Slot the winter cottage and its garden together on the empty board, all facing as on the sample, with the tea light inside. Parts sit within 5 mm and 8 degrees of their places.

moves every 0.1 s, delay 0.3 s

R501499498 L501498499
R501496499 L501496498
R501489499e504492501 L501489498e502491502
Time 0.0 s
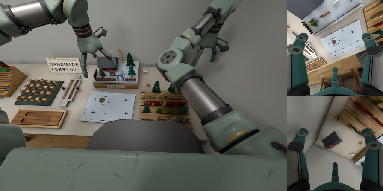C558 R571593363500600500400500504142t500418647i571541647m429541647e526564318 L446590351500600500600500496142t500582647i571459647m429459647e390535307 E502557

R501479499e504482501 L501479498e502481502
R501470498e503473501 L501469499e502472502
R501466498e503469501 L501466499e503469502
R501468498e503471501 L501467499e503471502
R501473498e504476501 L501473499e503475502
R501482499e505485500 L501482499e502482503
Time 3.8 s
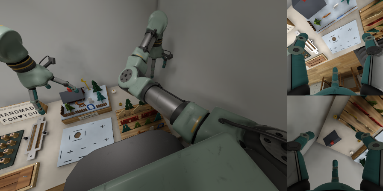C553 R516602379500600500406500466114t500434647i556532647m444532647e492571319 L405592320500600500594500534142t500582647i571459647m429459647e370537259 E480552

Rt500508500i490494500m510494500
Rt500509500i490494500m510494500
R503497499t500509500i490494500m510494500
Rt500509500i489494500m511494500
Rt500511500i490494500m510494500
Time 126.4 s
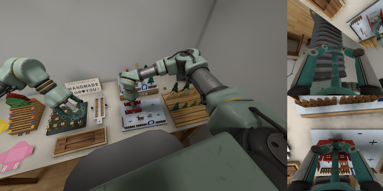C552 R481652353498599512594506466000t500494646i505503645m492505646e547566341 L431607304548583472513525596014t500515647i513493646m487493647e369565259 E480552

R501504499499501502500
R501504499
R502503498
R502502496
R502501493
R502500492
R502500493499500500500
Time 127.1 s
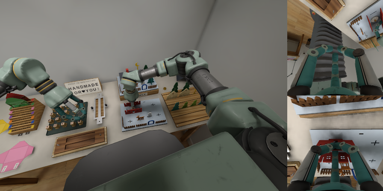C552 R481654353497599511594507466000t500494646i505503645m492505646e548567341 L431607304548583472513525596014t500515647i513493646m487493647e369565259 E480552

R502500495498500500500
R501500498497500500500
R500499502496500499500
R500499504494500499500
R500500506493500498500
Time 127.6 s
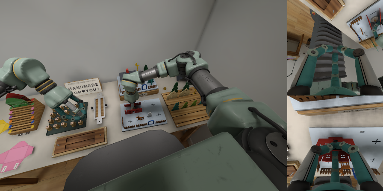C553 R482654351496599510594507466000t500494646i506502645m491505646e549568341 L432607304548583472513525596014t500515647i513493646m487493647e369565259 E480552

R500500507493500499500
R499500507493500499500
R499500506494500499500
R499501504495500499500
R500502502
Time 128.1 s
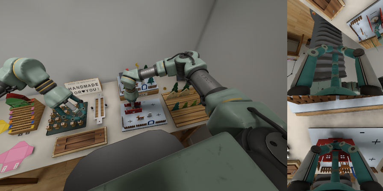C553 R481655353498600503594503465000t500494646i506502645m491505646e547568341 L431607304548583472513525596014t500515647i513493646m487493647e369565259 E480552

hold
hold
hold
hold
hold
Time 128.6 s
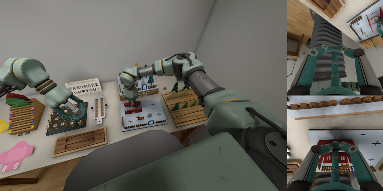C553 R481656354499600496594499465000t500494646i505503645m492506646e545569340 L432607304548583472513525596014t500515647i513493646m487493647e369565259 E480552

Rt500517490i480489485m521487485
R501499500t500506497i493496496m508495496
R501500500t500499500i501500500m499500500
Rt500498500i502501500m498501500
Rt500497499i502502499m498501499
Rt500496499i503502499m497502499
R501498499t500489500i509505500m491505499
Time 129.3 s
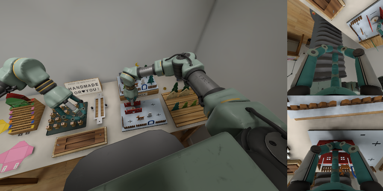C552 R481656355499600497594500465002t500492646i507503646m490506647e544569340 L431607304548583472513525596014t500515647i513493646m487493647e369565259 E480552

R501490499t500490501i509506501m491504500
R503479499m496502501
R508465501
R516454503499499500500t500499500i502501501
R530449507
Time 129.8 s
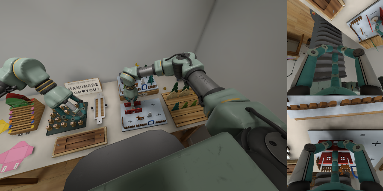C553 R481655355499600497594499465022t500481646i515509646m482511646e544569340 L432607304548583472513525596014t500515647i513493646m487493647e369565259 E480552

R543449510
R556456513499499500500
R564462515498498499500
R569470517
R571475518498498499500
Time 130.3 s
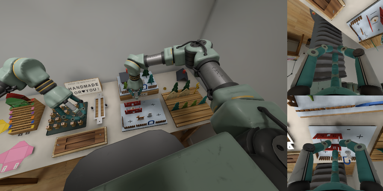C552 R491637357499600496594499466025t500480646i518510647m482510647e554557342 L432607304548583472513525596014t500515647i513493646m487493647e369565259 E480552

R572481518
R573485518499498499500
R574490518499498499500
R575493518499498499500
R575497518498499499500
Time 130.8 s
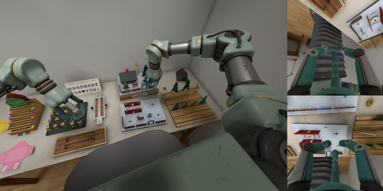C553 R518626364500600494595498468025t500480646i518510647m482510647e577548338 L431607304548583472513525596014t500515647i513493646m487493647e369565259 E480552

R574500518498499499500
R574504518499499499500
R573509518499498499500
R570514517
R565520516499498499500
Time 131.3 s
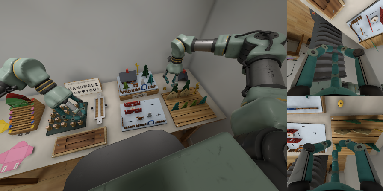C552 R549624372501600492595497470025t500480646i518510647m482510647e596546330 L431607304548583472513525596014t500515647i513493646m487493647e369565259 E480552

R553525512
R539528509
R522527504
R510523501
R502514499
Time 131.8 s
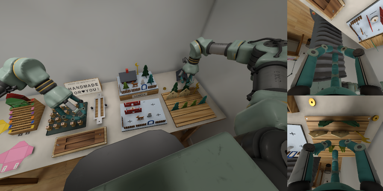C552 R576632379502599490596496473025t500480646i518510647m482510647e604549324 L431607304548583472513525596014t500515647i513493646m487493647e368565259 E480552

hold
R499500499500500499500
R499498499
hold
hold
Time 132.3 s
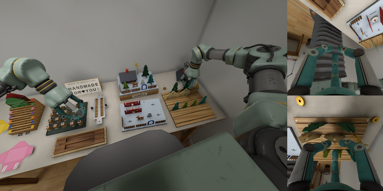C553 R580640380502600490596496473025t500480646i518510647m482510647e604554325 L431607304548583472513525596014t500515647i513493646m487493647e369565259 E480552

hold
R499498498
R498498498
R497498498
R498498498
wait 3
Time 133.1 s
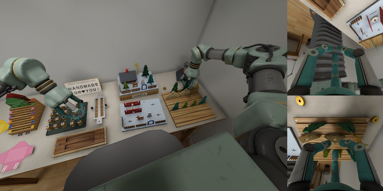C553 R580640380503599490596495473025t500480646i518510647m482510647e603554325 L431607304548583472513525596014t500515647i513493646m487493647e369565259 E480552

R500504497
R500510496501500500500t500504500i496498500m504498500
R500516496i495497500m504497500
R500519496t500505500m504497500
R500518497t500504500i495497500m505497500
R500514497t500504500i495497500m505497500
